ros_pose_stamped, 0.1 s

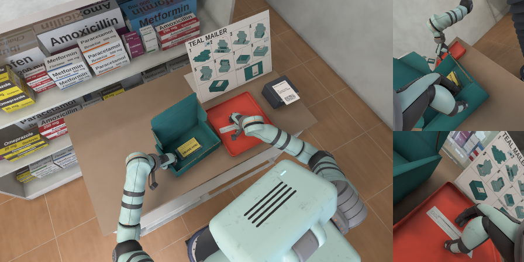R 528 -250 737, 0 0 -100, 99 -14 0, 41, tips 13 12 104, 18 66 105, 4 66 105. L 481 90 777, 0 -3 -100, -18 98 -3, 4, tips 13 -29 104, 18 -46 105, 4 -47 105. Base. Camera 177 127 1719, 38 -19 -91, -46 -89 0
right_pose: {position: {x: 0.5283, y: -0.2495, z: 0.7371}, orientation: {x: -0.756, y: -0.654, z: 0.000, w: 0.001}}
right_gripper: {position: 0.0409}
right_thumb: {thumb_x: 0.0127, thumb_y: 0.0125, thumb_z: 0.1045}
right_index: {index_x: 0.0180, index_y: 0.0656, index_z: 0.1054}
right_middle: {middle_x: 0.0036, middle_y: 0.0663, middle_z: 0.1052}
left_pose: {position: {x: 0.4807, y: 0.0899, z: 0.7769}, orientation: {x: 0.092, y: -0.996, z: 0.017, w: 0.000}}
left_gripper: {position: 0.0045}
left_thumb: {thumb_x: 0.0133, thumb_y: -0.0294, thumb_z: 0.1037}
left_index: {index_x: 0.0180, index_y: -0.0462, index_z: 0.1052}
left_middle: {middle_x: 0.0043, middle_y: -0.0468, middle_z: 0.1053}
base: {forward: 0.0000, left: 0.0000, turn_left: 0.000}

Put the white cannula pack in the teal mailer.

right_pose: {position: {x: 0.5283, y: -0.2495, z: 0.7372}, orientation: {x: -0.756, y: -0.654, z: 0.000, w: 0.001}}
right_gripper: {position: 0.0308}
right_thumb: {thumb_x: 0.0127, thumb_y: 0.0174, thumb_z: 0.1045}
right_index: {index_x: 0.0180, index_y: 0.0607, index_z: 0.1054}
right_middle: {middle_x: 0.0036, middle_y: 0.0613, middle_z: 0.1052}
left_pose: {position: {x: 0.4807, y: 0.0899, z: 0.7765}, orientation: {x: 0.093, y: -0.996, z: 0.017, w: 0.000}}
left_gripper: {position: 0.0000}
left_thumb: {thumb_x: 0.0149, thumb_y: -0.0461, thumb_z: 0.0970}
left_index: {index_x: 0.0169, index_y: -0.0368, index_z: 0.1018}
left_middle: {middle_x: 0.0043, middle_y: -0.0402, middle_z: 0.1021}
base: {forward: 0.0001, left: -0.0001, turn_left: 0.000}
